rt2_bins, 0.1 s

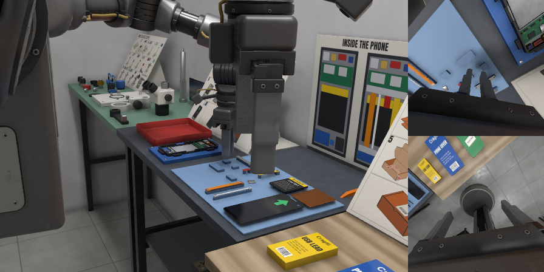R 318 -161 1062, 0 0 -100, -31 -95 0, 110. L 547 407 832, 0 1 -100, 68 73 0, 19. Base. Camera 135 -508 1188, 34 89 -30, 94 -35 1

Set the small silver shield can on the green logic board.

0 128 128 128 128 128 128 0 129 114 128 129 129 143 211 128 128 128
